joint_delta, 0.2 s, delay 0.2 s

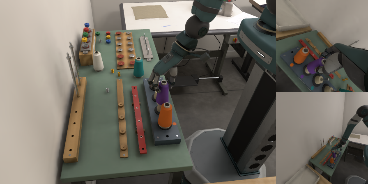R joints -10 29 135 -18 3, 484 95 990, -6 2 -100, 99 14 -6, 31, tips 15 26 126, 23 71 125, 4 73 124. Torso joints 772. Base. Camera 669 683 1513, -11 -74 -67, -99 14 0

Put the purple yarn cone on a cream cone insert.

R499573485440501485t500509498i500495499m500496498 B500500500
